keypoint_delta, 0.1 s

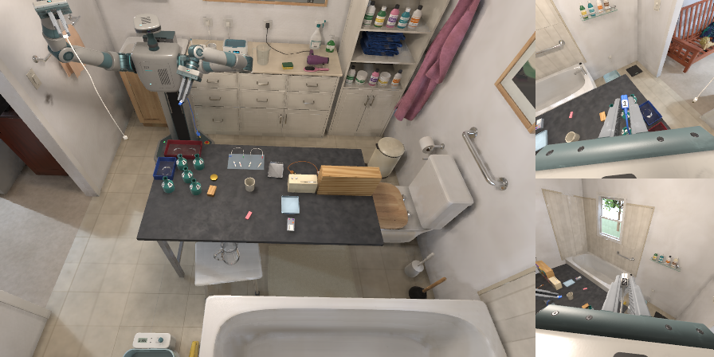R -848 687 1252, 49 35 -80, -85 0 -52, 17. L -421 1053 1289, -30 67 -68, -91 0 41, 17. Base. Camera 1592, 3 81 59, 100 -4 0

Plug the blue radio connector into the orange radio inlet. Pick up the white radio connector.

R500500500486500491515500509 L500500500516500493485500507 B500500500
